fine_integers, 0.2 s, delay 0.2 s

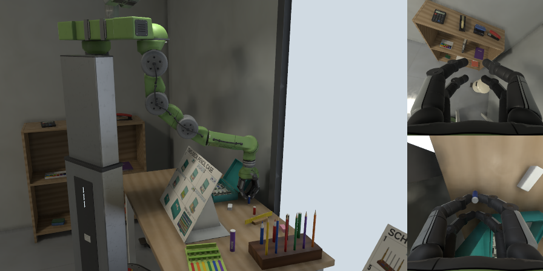R 393 -490 796, 0 0 -100, -80 59 0, 7, tips 19 -11 146, 18 12 146, -18 6 145, -18 -6 145. L 380 620 1322, 42 61 -67, 90 -35 25, 25, tips 18 21 147, 18 -20 147, -18 -20 147, -18 20 147. Base. Camera -998 -1326 1489, 76 60 -24, 62 -78 0
39279,-48999,79556,14139,-28039,-59,663,1853,-1074,14606,1842,1189,14591,-1842,553,14508,-1842,-553,14506,37954,62010,132209,-21158,-16181,-11211,2499,1843,2052,14680,1842,-2047,14682,-1842,-2046,14682,-1842,2039,14681,0,0,0

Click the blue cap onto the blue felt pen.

36137,-51366,85062,14605,-27801,19,0,1854,-110,14181,1842,-202,14021,-1842,-618,13903,-1842,618,13902,37944,62036,132203,-21147,-16168,-11225,2512,1843,2079,14709,1842,-2079,14691,-1842,-2079,14691,-1842,2071,14690,-1,12,1
